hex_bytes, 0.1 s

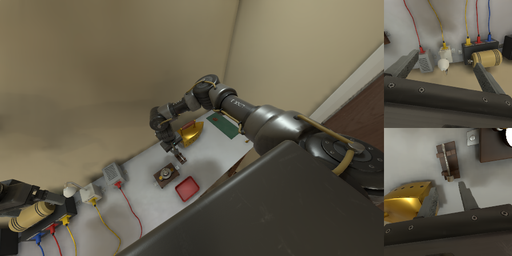R -95 687 395, 14 98 12, -75 19 -64, 42. L -468 461 65, 0 100 0, -96 0 -27, 110. Base. Camera 761, 0 78 63, 100 0 0

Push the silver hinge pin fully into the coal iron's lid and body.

80880784B8008008009F5800800800800800800000800800800
